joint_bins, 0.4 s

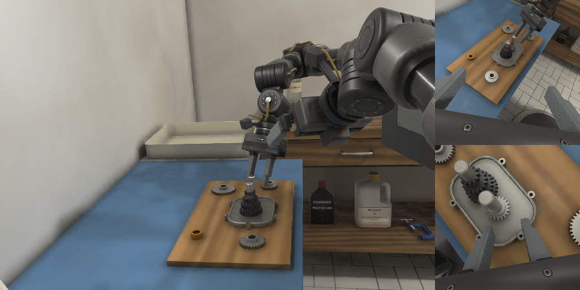R joints 64 81 -73 140 -59 -16 -80, 386 -342 80, 36 32 -88, 68 -74 1, 38. L joints 89 39 -65 142 -54 -4 -69, 383 23 294, 12 -82 -56, -99 -11 -6, 110. Torso joints 691. Camera 640 731 511, -14 -95 -28, -98 17 -8

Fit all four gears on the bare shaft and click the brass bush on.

111 181 120 122 161 147 93 125 128 128 128 128 128 128 127 255 128
